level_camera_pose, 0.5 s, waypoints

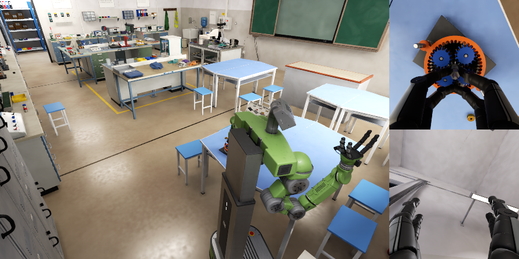R 753 539 824, -7 -99 -10, -96 9 -28, 126, tips 18 -74 147, 18 74 147, -18 74 147, -18 -74 147. L 354 1155 1654, 0 100 0, -97 0 23, 10, tips 18 13 146, 18 -13 146, -18 -5 143, -18 4 143. Base. Camera 1233, 0 51 86, 100 0 0
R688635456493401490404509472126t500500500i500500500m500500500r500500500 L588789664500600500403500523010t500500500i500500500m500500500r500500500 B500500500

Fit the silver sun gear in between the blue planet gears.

R688635456494401490405509471126 L588790664500600500403500524017t500504501i500496501m500496501r500504501
